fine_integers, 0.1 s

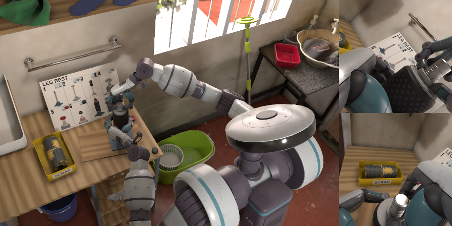R 728 149 1066, -25 16 -95, 51 86 0, 18, tips 25 31 133, 26 83 135, 8 56 79. L 727 150 997, 82 -54 -15, -55 -84 0, 70, tips 27 -10 153, 32 -100 155, 7 -102 154. Base. Camera -284 594 2348, 52 -39 -76, -52 -85 8
72848,14855,106561,-7565,-27473,-1202,1798,2457,3125,13320,2570,8323,13529,839,5604,7926,72715,15040,99682,20489,-6097,17505,7035,2704,-1006,15342,3175,-9988,15458,691,-10174,15432,0,0,0

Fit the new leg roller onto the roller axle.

72977,14859,106500,-7561,-27461,-1205,1663,2457,3126,13320,2566,8326,13531,844,5543,7866,72723,15054,98690,20612,-5993,17347,5539,2383,-4864,14729,2915,-7457,14971,655,-8757,15224,-2,-8,0
